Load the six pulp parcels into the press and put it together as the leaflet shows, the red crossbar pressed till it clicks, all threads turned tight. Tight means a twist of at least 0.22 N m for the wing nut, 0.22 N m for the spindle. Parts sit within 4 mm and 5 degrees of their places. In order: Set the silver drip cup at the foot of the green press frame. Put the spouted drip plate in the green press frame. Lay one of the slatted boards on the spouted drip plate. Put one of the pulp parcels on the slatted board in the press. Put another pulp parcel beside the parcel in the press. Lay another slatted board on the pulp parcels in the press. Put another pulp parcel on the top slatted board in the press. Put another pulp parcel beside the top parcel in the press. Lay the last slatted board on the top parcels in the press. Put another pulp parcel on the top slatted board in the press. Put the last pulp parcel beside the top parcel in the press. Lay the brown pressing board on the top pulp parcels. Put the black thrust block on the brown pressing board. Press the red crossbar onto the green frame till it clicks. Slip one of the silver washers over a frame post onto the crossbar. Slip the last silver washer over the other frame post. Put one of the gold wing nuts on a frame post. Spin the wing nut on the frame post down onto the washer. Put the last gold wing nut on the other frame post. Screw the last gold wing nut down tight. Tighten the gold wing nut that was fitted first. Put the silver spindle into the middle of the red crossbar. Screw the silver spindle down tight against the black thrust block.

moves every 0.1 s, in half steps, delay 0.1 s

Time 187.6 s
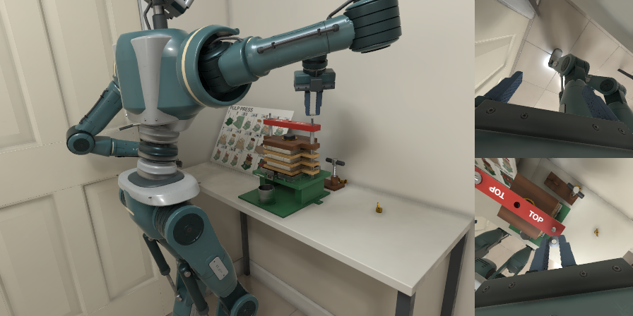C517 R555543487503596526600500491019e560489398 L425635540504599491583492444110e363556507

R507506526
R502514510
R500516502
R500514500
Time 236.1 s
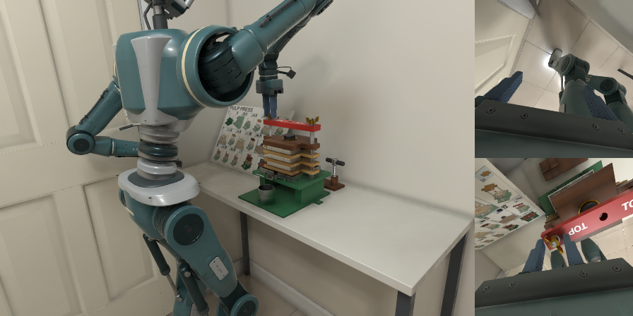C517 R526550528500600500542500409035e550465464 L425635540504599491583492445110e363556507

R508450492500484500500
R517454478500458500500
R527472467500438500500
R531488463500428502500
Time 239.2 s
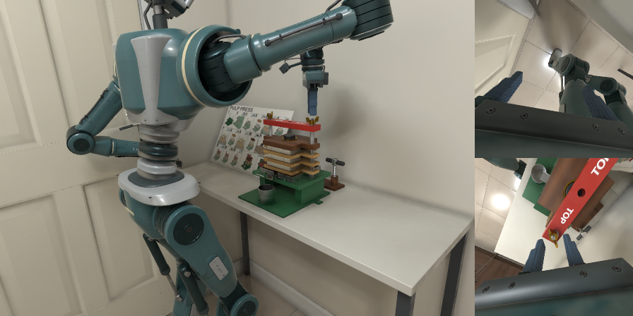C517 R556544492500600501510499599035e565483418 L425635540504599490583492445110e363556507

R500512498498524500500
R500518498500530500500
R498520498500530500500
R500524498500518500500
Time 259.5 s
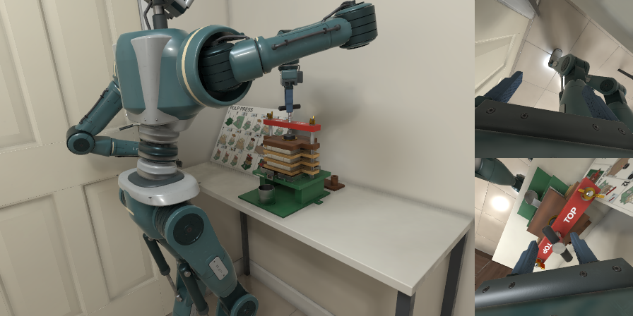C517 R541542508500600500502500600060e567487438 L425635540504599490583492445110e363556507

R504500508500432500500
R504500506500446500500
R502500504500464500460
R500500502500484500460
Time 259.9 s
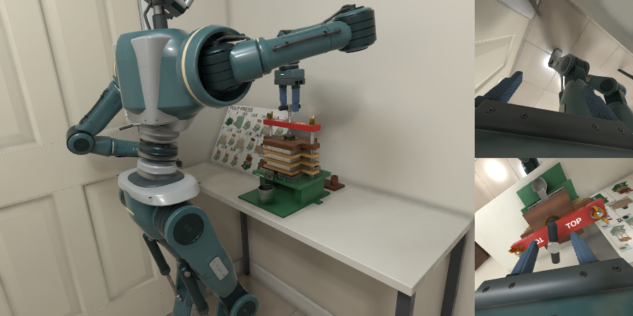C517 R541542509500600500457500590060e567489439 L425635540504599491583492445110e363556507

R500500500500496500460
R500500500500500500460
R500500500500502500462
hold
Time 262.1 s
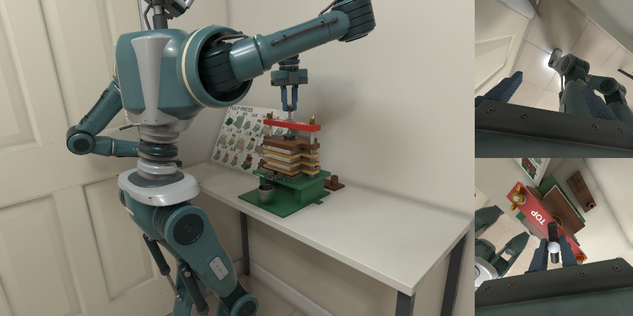C517 R541542510500600500599500511022e566482439 L425635540504599491583492444110e363556507

R500500498500544500500
hold
hold
R500500500500516498500
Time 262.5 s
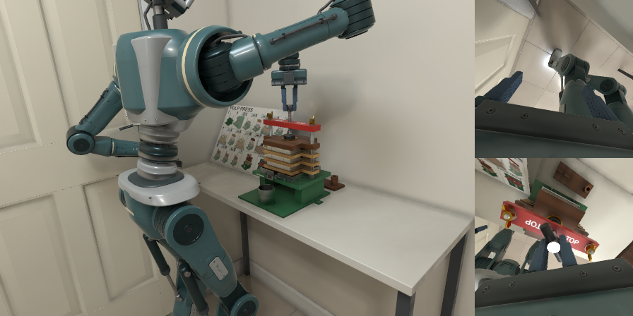C517 R541543509500600500598500478021e565481439 L425635540504599491583492445110e363556507

R500500500500526498500
R500500500500520500500
hold
hold
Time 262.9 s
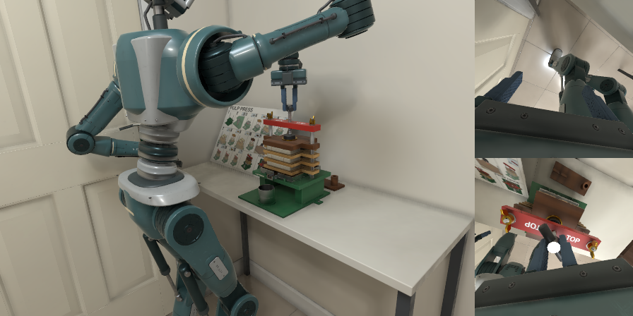C517 R541543509500600500595500469022e565481439 L425635540504599490583492445110e363556507

R500500500500508500523
hold
hold
hold
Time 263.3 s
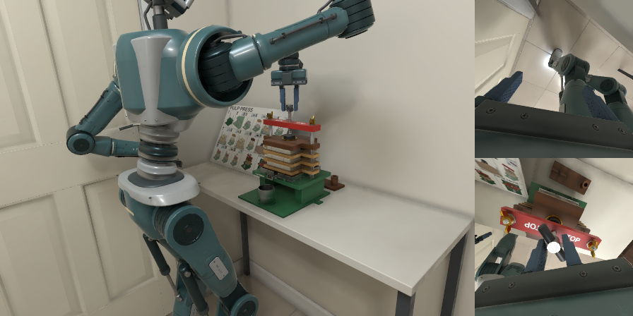C517 R541543509500600500594500467035e565481439 L425635540504599490583492445110e363556507

hold
hold
R500496500
R500476500
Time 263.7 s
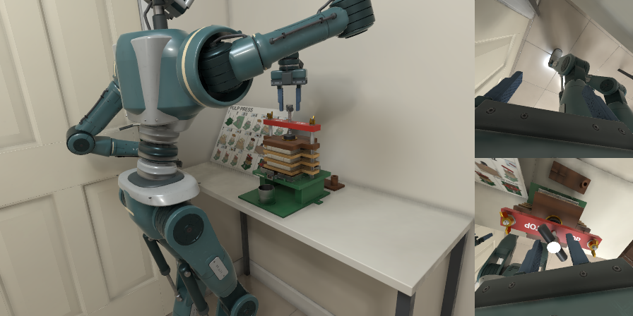C517 R541542509500600500594500466045e565481439 L425635540504599491583492445110e363556507

R502454498
R515436482e493472472
R529432463
R544446441
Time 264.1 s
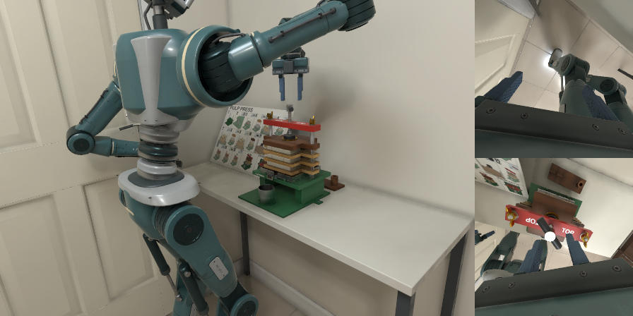C517 R543532507500600500594500466045e564477436 L425635540504599490583492445110e363556507

R552468427
R558484422
R560494420
R558498422
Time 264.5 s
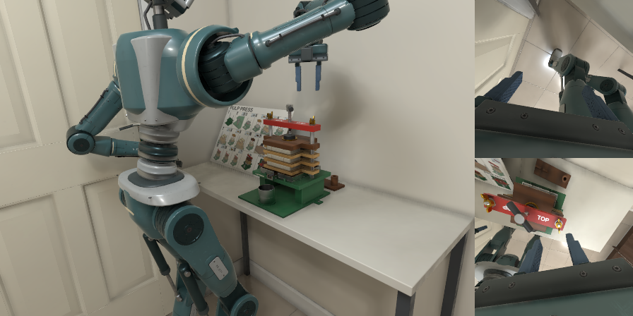C517 R555525491500600500594500466045e564478420 L425635540504599490583492445110e363556507

R554500426e486522428
R544500441
R531500457
R517500478
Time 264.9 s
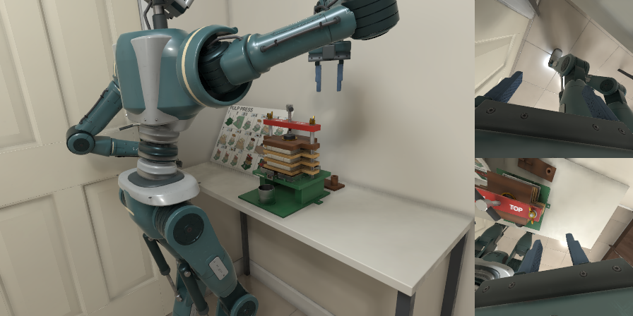C517 R565525477500600500594500466045e561483404 L425635540504599491583492445110e363556507

hold
R500500500
hold
hold
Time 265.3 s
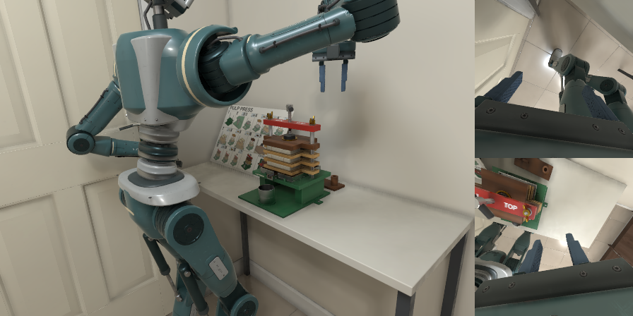C517 R567525475500600500594500466045e561485402 L425635540504599490583492445110e363556507

hold
hold
hold
hold
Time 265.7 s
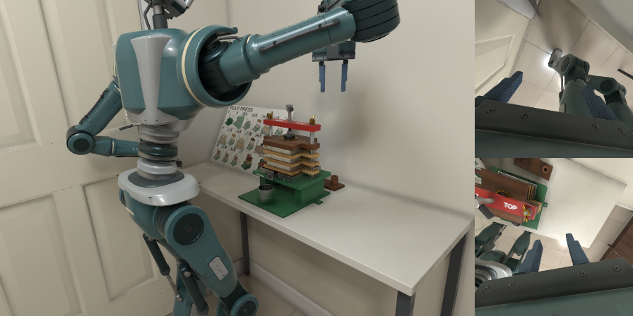C517 R567525475500600500594500466045e561485402 L425635540504599491583492445110e363556507

hold
hold
hold
hold
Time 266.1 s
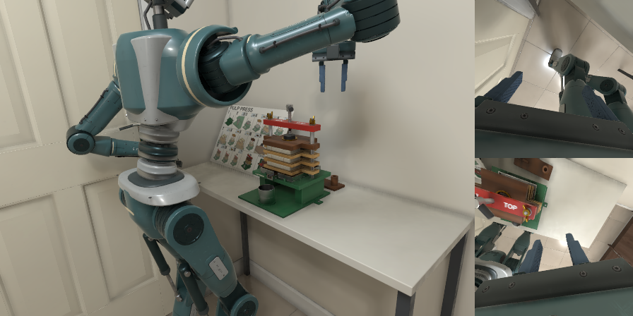C517 R567525475500600500594500466045e561485402 L425635540504599491583492445110e363556507

done
